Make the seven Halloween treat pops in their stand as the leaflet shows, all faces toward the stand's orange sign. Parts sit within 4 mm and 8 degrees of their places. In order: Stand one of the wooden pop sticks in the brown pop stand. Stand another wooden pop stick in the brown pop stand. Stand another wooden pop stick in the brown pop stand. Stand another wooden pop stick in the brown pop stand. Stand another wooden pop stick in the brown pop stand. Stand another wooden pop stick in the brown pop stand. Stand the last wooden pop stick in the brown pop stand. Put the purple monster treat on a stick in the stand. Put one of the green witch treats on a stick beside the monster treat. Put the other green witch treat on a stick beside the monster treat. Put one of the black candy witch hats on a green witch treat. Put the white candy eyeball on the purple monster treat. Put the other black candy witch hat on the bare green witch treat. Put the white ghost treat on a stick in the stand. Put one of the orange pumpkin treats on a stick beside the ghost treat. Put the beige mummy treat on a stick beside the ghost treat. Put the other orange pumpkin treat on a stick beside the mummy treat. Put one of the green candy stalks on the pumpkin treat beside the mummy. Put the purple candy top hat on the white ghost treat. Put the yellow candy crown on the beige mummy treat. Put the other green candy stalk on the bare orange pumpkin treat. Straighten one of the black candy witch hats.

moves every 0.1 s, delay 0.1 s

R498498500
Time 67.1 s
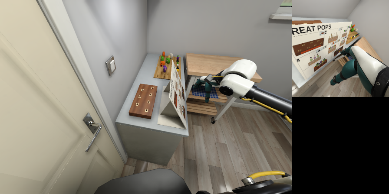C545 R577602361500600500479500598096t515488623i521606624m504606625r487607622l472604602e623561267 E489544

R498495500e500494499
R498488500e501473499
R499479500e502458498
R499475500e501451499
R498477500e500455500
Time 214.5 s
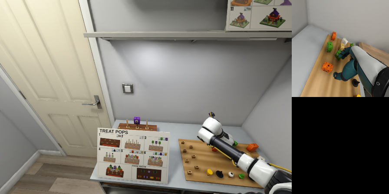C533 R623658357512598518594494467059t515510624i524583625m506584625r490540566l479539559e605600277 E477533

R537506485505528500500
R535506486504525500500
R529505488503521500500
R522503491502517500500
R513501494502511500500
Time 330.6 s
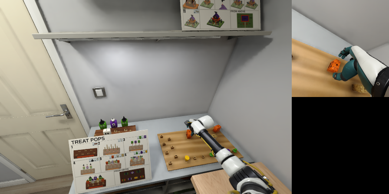C533 R585670391500600500503500600063t515508624i524586626m506586625r490540566l479539560e589614286 E477533

R499517499
R499509499
R499502499
hold
hold
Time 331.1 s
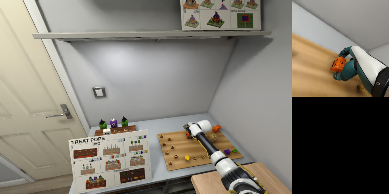C533 R585677391500600500502500600063t515508624i524586626m506586625r490540566l479539560e584618287 E477533

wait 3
Rt500505500i500496500m500495500
hold
Rt500505500i500496500m500495500
Rt500504500i500495500m500495500
Rt500504500i500495500m500495500
Rt500504500i500495500m500495500
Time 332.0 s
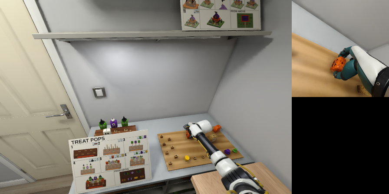C533 R585677391500600500502500600052t515513624i524581626m506580626r490540566l479539560e584618287 E477533

Rt500504500i500494500m500495500
Rt500499500i500494500m500499500
Rt500502500i500499500m500499500
Rt500508499i500498499m500497499r500500499l500501499
Rt501514498i499497499m500495498r500500497l501500497
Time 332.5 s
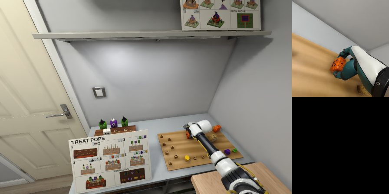C533 R585677391500600500502500600046t515514625i524575626m506575626r490540566l479539560e584618287 E477533

Ri499495499m500494498l501500497
Ri499494499m500493498r500500497l501500497
Ri500493499r500500497l501500497
hold
Rr500500497l500500498
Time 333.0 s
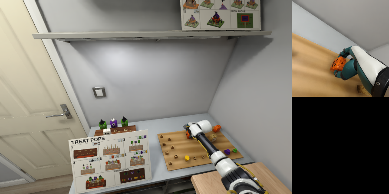C533 R585677391500600500502500600044t516517624i524575625m507575625r490540562l479539555e584618287 E477533

hold
R499496499i499494499r500501497l500501498
R499487499
R497475499500499500500
R492463498500493500500r499501499l500501499
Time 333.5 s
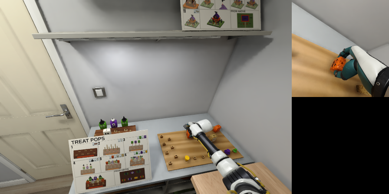C533 R585675391500600500502500600044t516516624i524575625m507575625r490541558l479540552e585617286 E477533

R486457496500487500500
R479453495500481500500
R474453494499477500500r500501499l500501499
R471452494499474501500
R471452494499474501500
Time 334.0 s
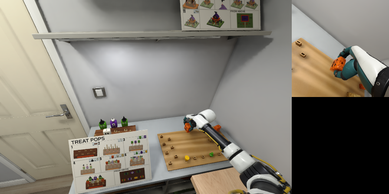C533 R577654389501600500475500597044t516516624i524575625m507575625r490542556l478542551e596607286 E477533

R472451494500474501500
R472452494500474500500
R475456494500476500500
R477461495500479501500
R482469496500484501500
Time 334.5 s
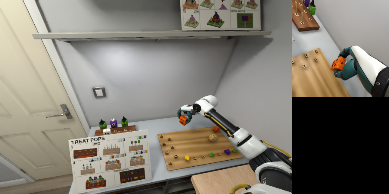C533 R564633386501600500438500578044t516516624i524575625m507575625r490542556l478542551e602594291 E477533

R486476497500488500500
R492486498499493500500
hold
hold
hold
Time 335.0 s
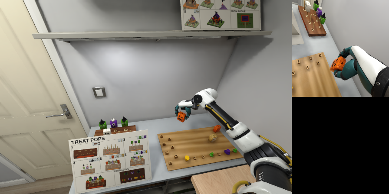C533 R560625386500600499427500568044t516516624i524575625m507575625r490542556l478542551e600593295 E477533

R499498499 B500500502
B500500509
B500500519
B500500530
B500500540
B500500549
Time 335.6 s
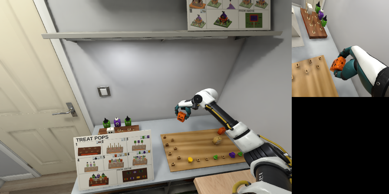C533 R559625386500600500427500568044t516516624i524575625m507575625r490542556l478542551e600593296 E477533

B500500556
B500500564
B500500570
B500500574
B500500578
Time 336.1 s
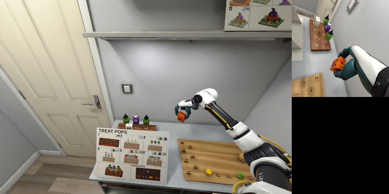C533 R559625386500600499427500568044t516516624i524575625m507575625r490542556l478542551e598593299 E477533

B500500580
B500500580
B500500581
R499498499501500500500 B500500577
B500500575
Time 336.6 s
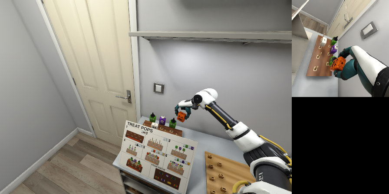C533 R560625386500600499427500568044t516516624i524575625m507575625r490542556l478542551e600593295 E477533

B500500569
B500500564
B500500557
B500500549
B500500540
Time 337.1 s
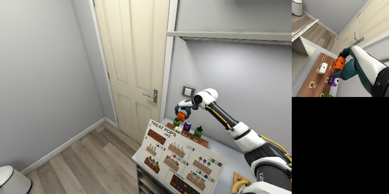C533 R560625386500600500427500568043t516516624i524575625m507575625r490542556l478542551e600592295 E477533

B500500530
B500500520
B500500510
hold
hold
